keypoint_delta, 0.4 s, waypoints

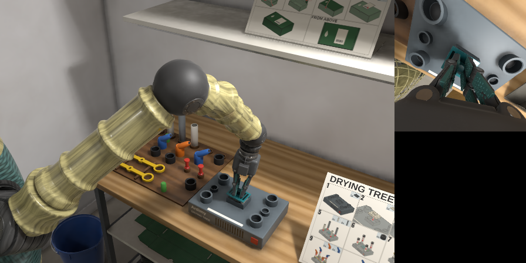R 148 871 990, -13 99 -3, 93 11 -35, 13. Camera 988, 0 54 84, 100 0 0

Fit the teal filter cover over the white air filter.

R490506497526504502515499507
